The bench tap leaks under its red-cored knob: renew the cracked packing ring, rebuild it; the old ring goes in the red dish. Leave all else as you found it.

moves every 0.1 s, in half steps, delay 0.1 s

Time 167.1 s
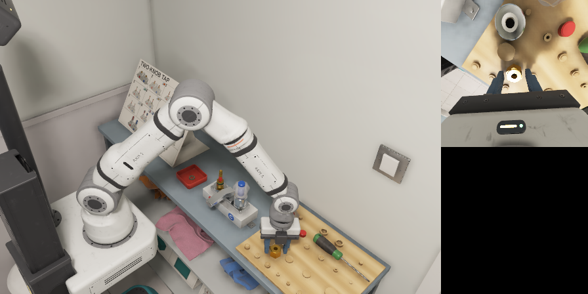C538 R549748440500600500600500499046e487621446

R500500500500500500460
R500500500500500500460
R500500500500500500460
R500498500500500500462
hold
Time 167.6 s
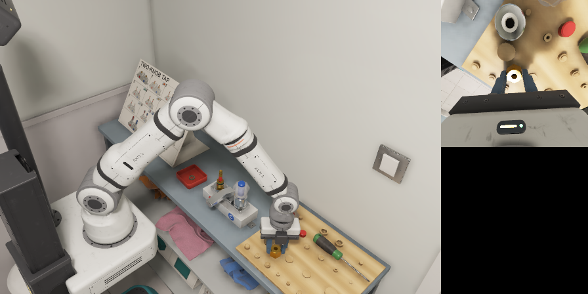C538 R549748439500600500600500499032e487621446

hold
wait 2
R500490500
R500480500
R496460502
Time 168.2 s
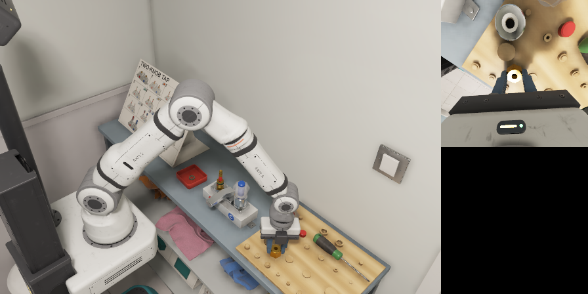C538 R549748440500600500600500499032e486620446

R491444511500498500500
R482430526500494500500
R470424543502492501500
R460424560502488501500
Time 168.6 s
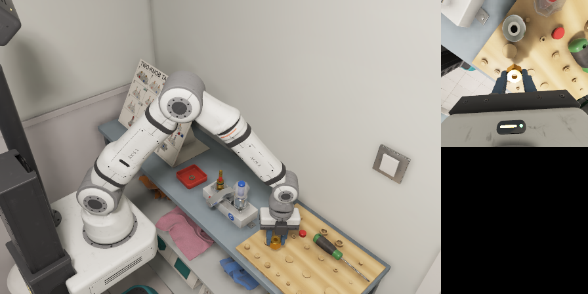C538 R547737442500600500600500501032e480615447

R451426571500486500500
R447428578500484500500
R445428581500484500500
R445432581502484501500
